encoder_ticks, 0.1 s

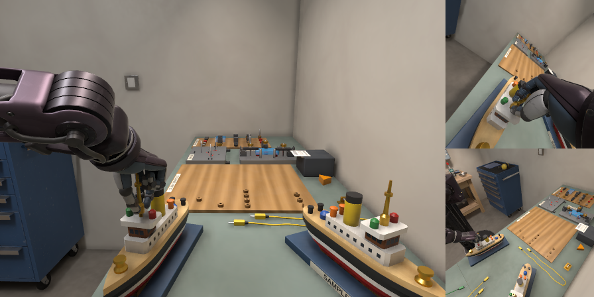R joints 49 103 -61 66 142 -65 -70, 336 -588 160, 8 5 -100, 92 39 9, 5, tips 13 30 104, 20 49 105, 6 47 105, -9 35 47, -18 35 43. Torso joints 652. Base. Camera 108 -934 357, 77 59 -26, 60 -80 -1
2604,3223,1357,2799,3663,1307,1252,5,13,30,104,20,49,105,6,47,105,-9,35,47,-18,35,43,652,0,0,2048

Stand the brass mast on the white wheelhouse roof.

2605,3224,1355,2801,3664,1308,1252,0,14,37,102,19,45,103,5,45,103,-9,35,47,-18,34,43,652,0,0,2048
